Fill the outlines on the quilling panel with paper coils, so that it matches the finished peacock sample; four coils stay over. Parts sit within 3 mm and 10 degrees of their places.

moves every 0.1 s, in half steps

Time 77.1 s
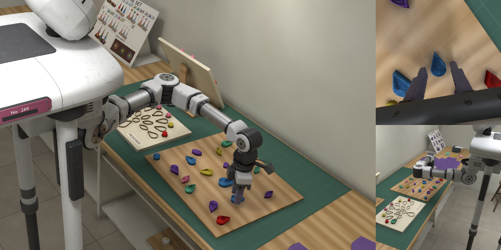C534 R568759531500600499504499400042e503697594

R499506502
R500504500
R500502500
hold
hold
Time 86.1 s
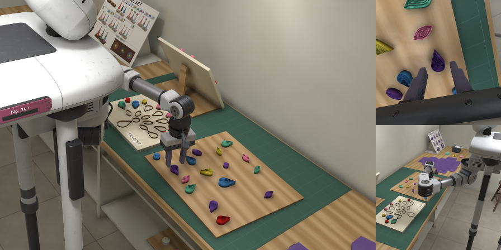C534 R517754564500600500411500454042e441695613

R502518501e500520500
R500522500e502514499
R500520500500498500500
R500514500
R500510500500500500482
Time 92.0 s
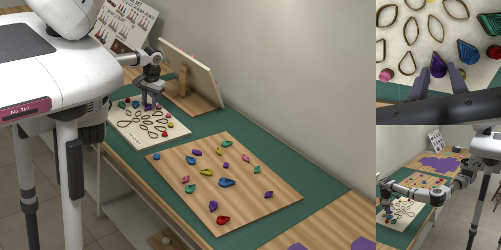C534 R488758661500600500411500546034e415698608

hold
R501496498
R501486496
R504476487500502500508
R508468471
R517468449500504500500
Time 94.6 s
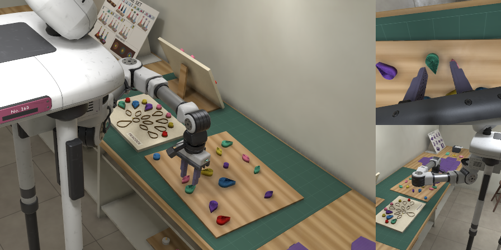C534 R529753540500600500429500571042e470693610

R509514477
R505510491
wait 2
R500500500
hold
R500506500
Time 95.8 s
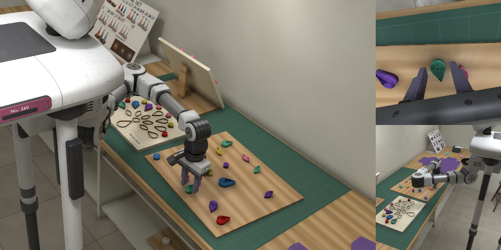C534 R529759539500600500430500571042e473698609

R502508501500500500482
R500504500
hold
hold
R500502500
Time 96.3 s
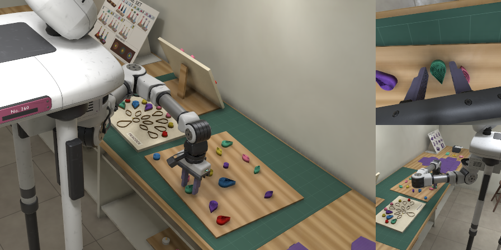C534 R530760539500600500430500571032e473698609

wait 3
R500500500500500500496
hold
hold
R500490500
R499478502500498500500
R497466510500492500500
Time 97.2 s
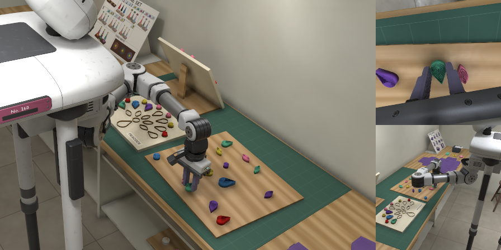C534 R529757539500600500429500571027e473697609

R493464523500480500500
R487466544500464500500
R484472564500448500500
R480480586500434500500
R473488602500426500500
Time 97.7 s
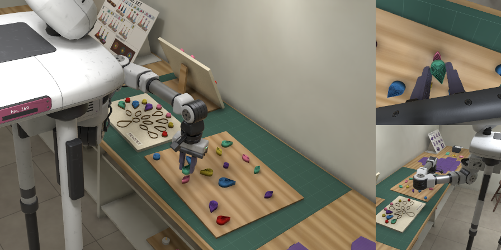C534 R525750554500600500406500535027e459693613

R471494610500422500500
R471498610500420500500e402506501
R473500611499418502500
R471500610500420500500
R471500610502420501500
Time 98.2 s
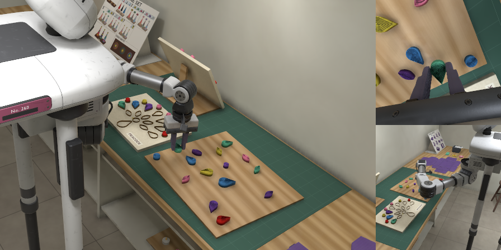C534 R518749582500600499406500466027e434693613

R471500610502420501500
R473500611500420500500
R473500611500420500500
R471500610502420501500
R471500610502420501500
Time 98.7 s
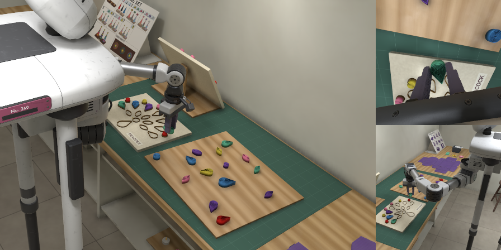C534 R510749611500600500452500412027e421692610

R473500611500420500500
R473500611500420500500e485506496
R471500610502420501500
R472502606502422501500
R474504597500426500500
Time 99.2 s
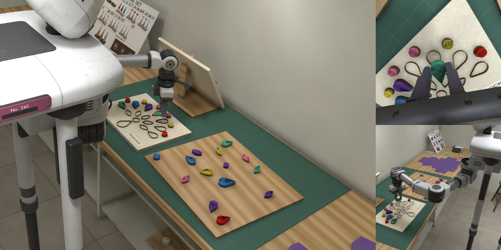C534 R503749638500600499521499402027e418692609

R478504583500432500500
R484508562502444501500
R490510543502456501500
R495514526502472501500
R498514516500486500500
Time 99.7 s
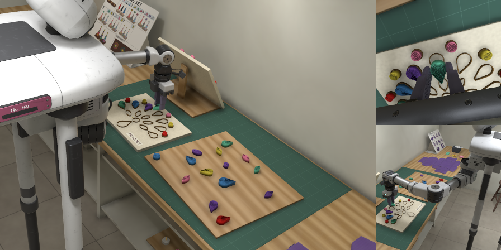C534 R499752651500600500558500418027e419693609

R500514506
R499510502500498500500
R500506500
hold
hold
hold
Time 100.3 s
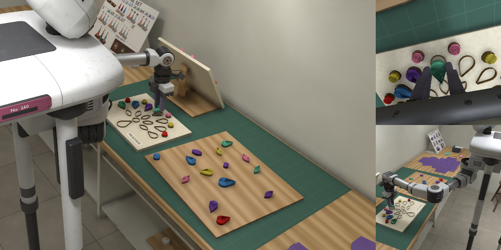C534 R499754652500600500559500419027e420694610

R500506500
R500512500500502500500
R500516500
R500516500
R500516500
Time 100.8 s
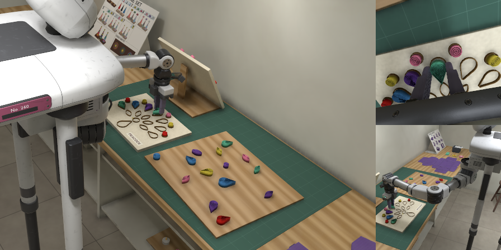C534 R499757652500600500558500419027e420695610

R500512500
R502508501
hold
hold
R500500500
R500500500501500498510
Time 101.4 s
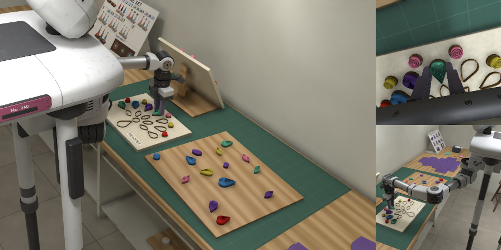C534 R499758652500600500558500419027e420696610

R500500500501500498507
R500500500500500500500
hold
hold
hold
R500498500
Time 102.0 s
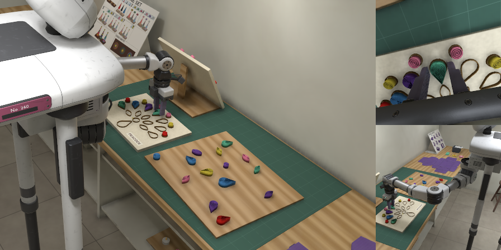C534 R499758652500600500558500419034e420696609

R501490498
R502482494500498500508
R506472479500496500500
R513468462500492500500
R524470438500490500500
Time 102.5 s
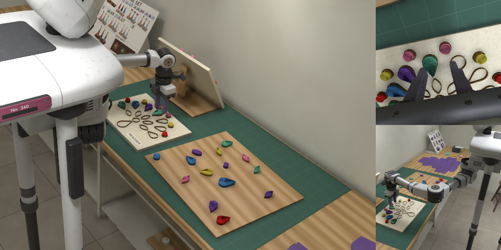C534 R501752646500600500561500421042e419694609

R532476418500488500500
R540484395500486500500
R544490382500484500500e513500504
R546496376500484500500
R546498376498482499500
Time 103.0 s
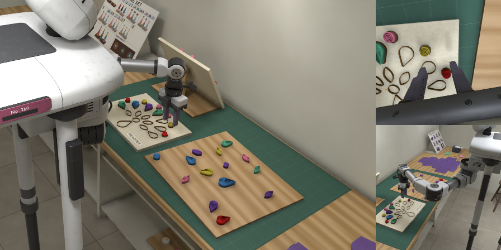C534 R512749618500600501571501430042e421692610

R546498376498482499500
R546500376498484499500
R546502376500484500500
R546500376498482499500e574504511
R546500376498482499500
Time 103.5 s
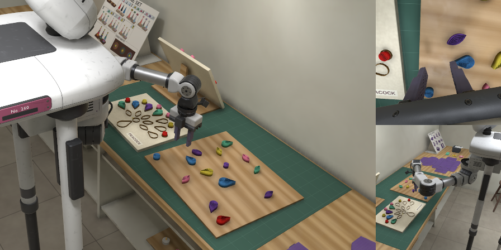C534 R524749587500600500581500442042e436691613

R548500376498484499500
R548502376500484500500
R546500376500484500500
R546500376498482499500
R546500376498482499500
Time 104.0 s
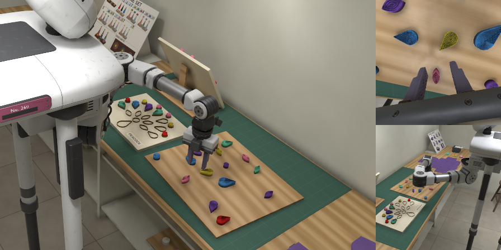C534 R536749555500600500589500454042e463689612

R546502376498484499500e625502463
R545504378500484500500e623506456
R542508389498484499500
R535512406498484499500
R525516428498486499500
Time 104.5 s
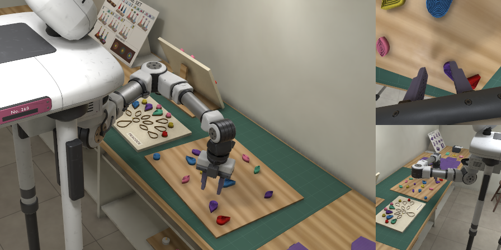C534 R547751527499600500594501467042e492690601

R519516449500490500500
R513516470500494500500
R506514485501496498500
R502508494
hold
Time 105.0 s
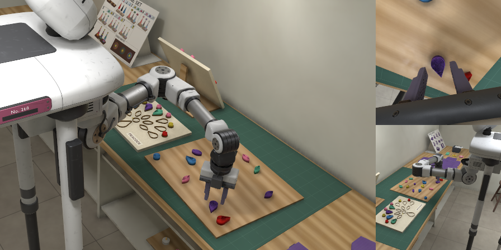C534 R549754521500600500596500472042e499691596

hold
R500510500
R500520500
R502524501
R502520501
R500514500
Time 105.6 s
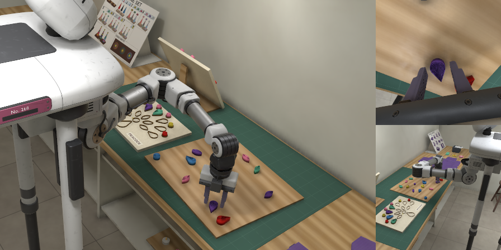C534 R549758521500600500596500471042e499693596

R500508500500500500482
R499506502
hold
R500502500
hold
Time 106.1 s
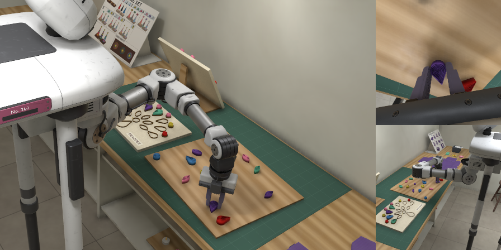C534 R549760522500600500596500471027e499694596

hold
hold
R500500500500500500496
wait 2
R500490500
R499478502
R494466513500504500500
R490462526500508500500
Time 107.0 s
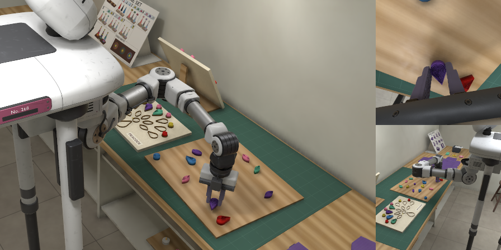C534 R549756522500600500596500471027e498692597

R481464551500516500500
R473470573499522502500e430494542
R463480600499526502500
R456488616500530500500
R454496626500534500500
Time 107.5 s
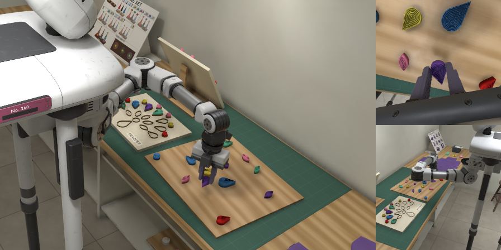C534 R541749543500600500588500452027e478690608

R453498628502534501500
R454500626502534501500
R454500626502534501500e381508516
R454500626500534500500
R453500628499532502500
